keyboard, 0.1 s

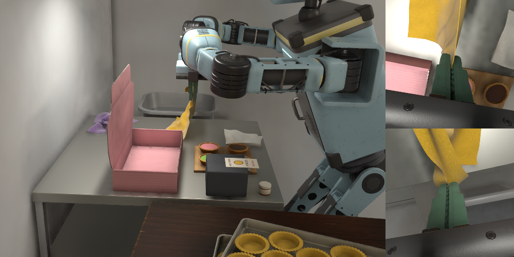R 10 432 1652, -1 100 -9, -100 -1 3, 1. L 12 412 1423, 0 98 21, 100 1 -3, 2. Base. Camera 580, 1 35 94, 100 -3 0

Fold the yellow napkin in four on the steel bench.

R> d9 f5 s1 x1 L> d9 f6 s1
